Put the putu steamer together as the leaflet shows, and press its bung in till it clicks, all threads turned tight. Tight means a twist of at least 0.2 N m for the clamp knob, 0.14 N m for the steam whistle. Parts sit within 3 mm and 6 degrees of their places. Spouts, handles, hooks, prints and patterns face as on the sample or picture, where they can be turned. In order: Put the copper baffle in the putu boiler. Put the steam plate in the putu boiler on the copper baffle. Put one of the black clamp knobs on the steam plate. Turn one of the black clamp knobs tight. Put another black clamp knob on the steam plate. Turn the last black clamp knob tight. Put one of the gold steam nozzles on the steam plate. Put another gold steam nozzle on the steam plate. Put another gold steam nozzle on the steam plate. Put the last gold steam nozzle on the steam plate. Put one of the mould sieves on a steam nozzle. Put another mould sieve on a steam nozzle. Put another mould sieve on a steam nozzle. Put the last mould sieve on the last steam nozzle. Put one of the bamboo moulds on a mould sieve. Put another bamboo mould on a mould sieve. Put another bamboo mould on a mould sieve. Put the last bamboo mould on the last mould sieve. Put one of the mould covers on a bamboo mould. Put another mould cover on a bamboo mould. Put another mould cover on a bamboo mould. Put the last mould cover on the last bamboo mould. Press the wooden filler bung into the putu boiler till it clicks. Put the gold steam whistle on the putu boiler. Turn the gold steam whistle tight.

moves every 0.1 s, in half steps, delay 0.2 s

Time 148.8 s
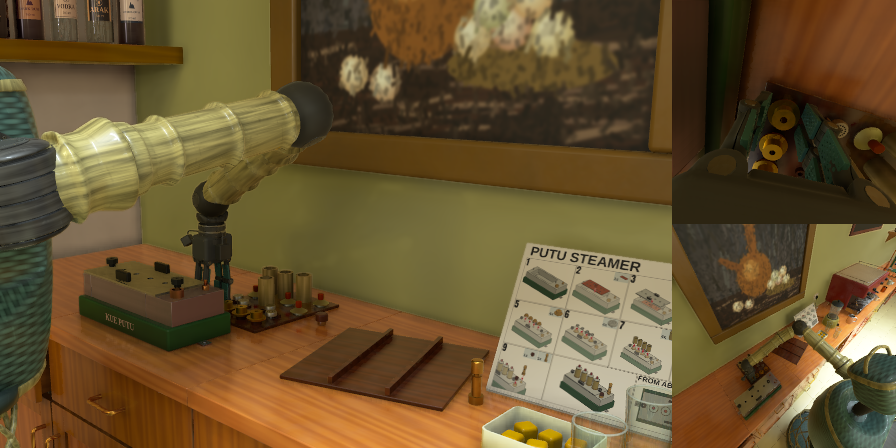C510 R427620669499600500568500574043e484511576

hold
hold
hold
R500498500500500500497
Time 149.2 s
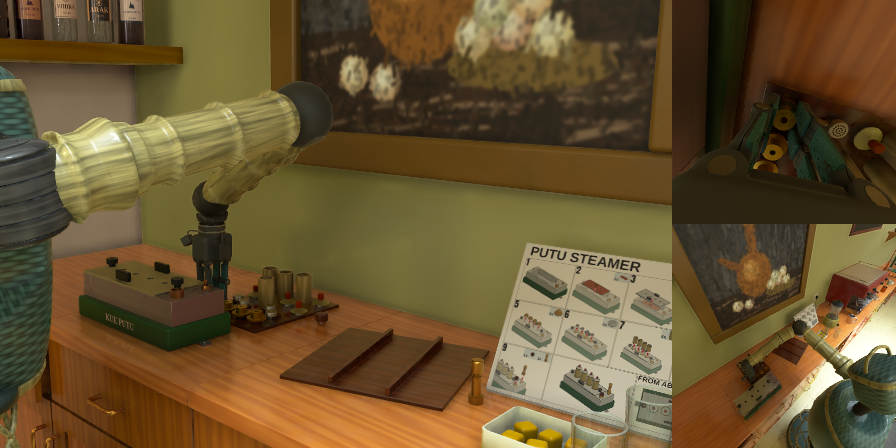C510 R427620669499600500568500574023e484511576

R500498500500500500497
R500500500500500500497
R498500499500500500497
R498500499500500500497
R500500500500500500497
R500498500500500500497
R500498500500500500497
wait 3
R500490500
R500474500
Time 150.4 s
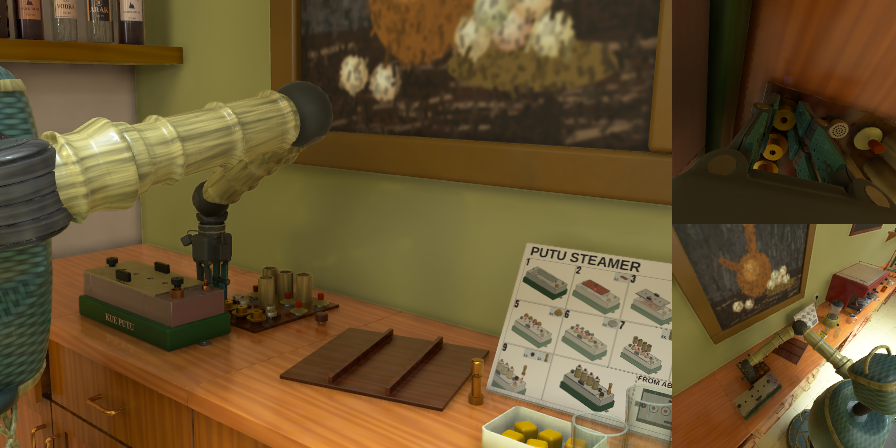C510 R427620669499600500567501574023e484511576

R498452499e503474490
R496434501e503470488
R487420501e496458491
R473410501e490448493
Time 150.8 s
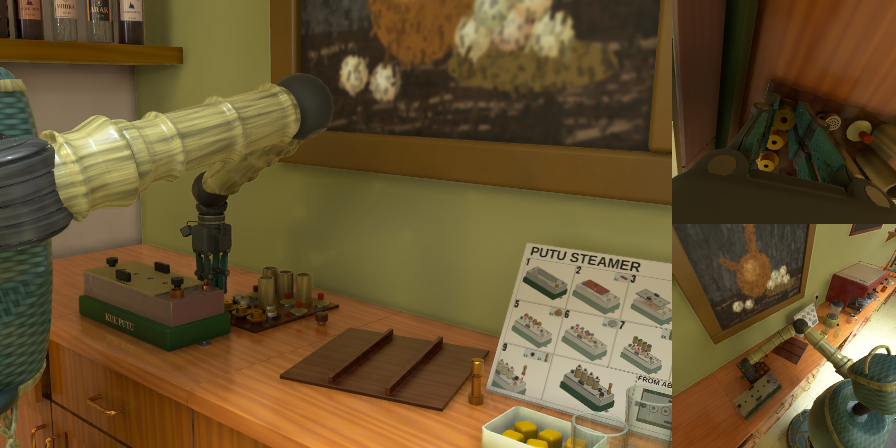C510 R427613669499600500568500574023e484507574

R451414499e479450502
R430426497e470456512
R418446498e460466524
R407460499e454474531
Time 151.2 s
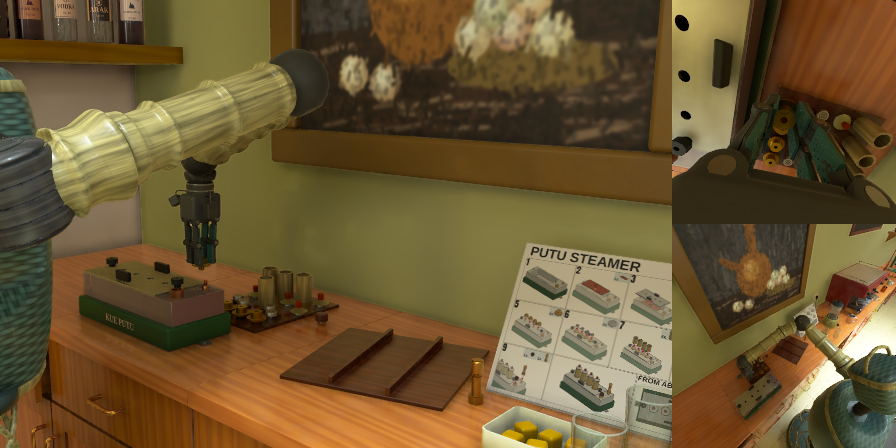C510 R419594668499600500568500574023e482497573

R402468500e452478532
R401470499e450478532
R401470497500500500500e445478533
R403470498e446480531
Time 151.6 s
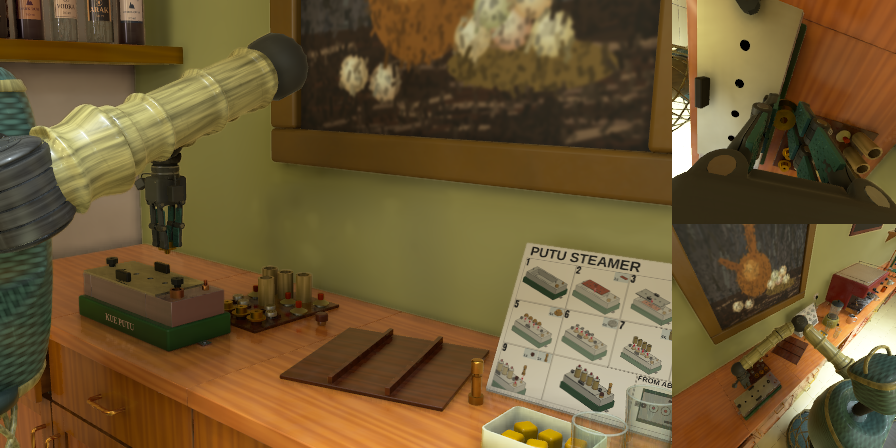C510 R399585668500600500568500574023e473490578

R409472500e448484529
R419480498500500500500e454488525
R447496498e468498518
R471514498
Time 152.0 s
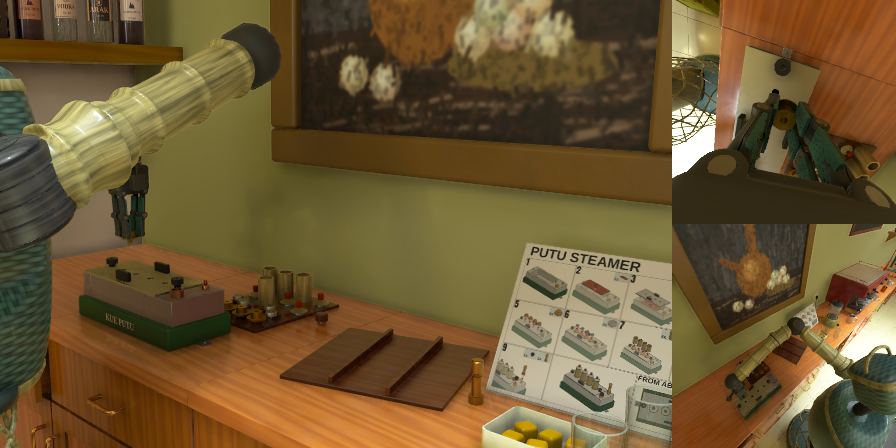C510 R378580667500600500568500574023e461486585

R492520500
R498518499
R500514500
R500510500
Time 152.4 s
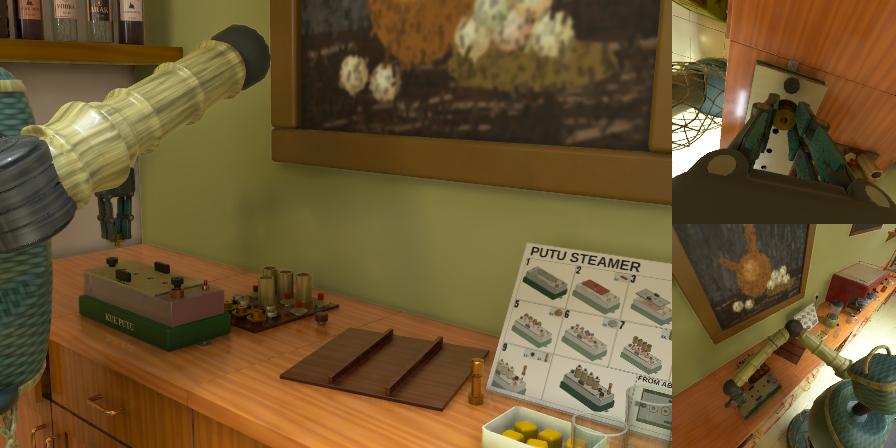C510 R373582667500600500568500574023e455486588

R500506500
R500504500
hold
hold
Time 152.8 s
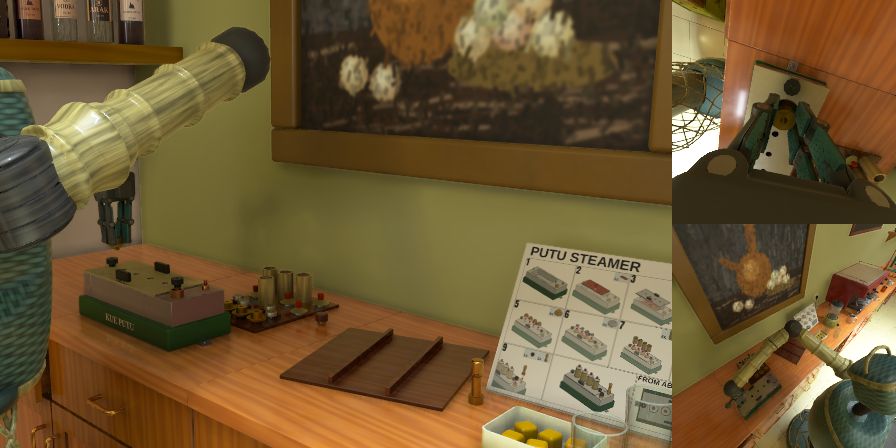C510 R372584667500600500567500574023e455487589

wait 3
R501498498
hold
hold
R500500500
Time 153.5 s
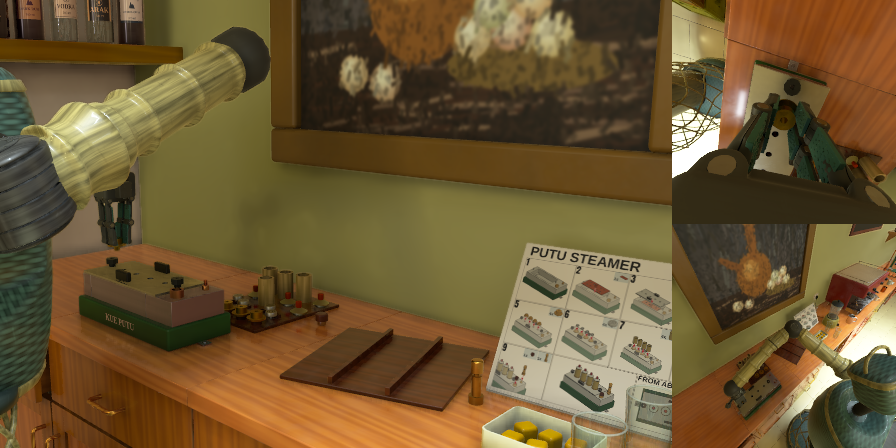C510 R373584667500600500568500574023e455487589

hold
R502502499
R507510496
R512520493e513512497
R515530490e515516498
R515534490e513516499
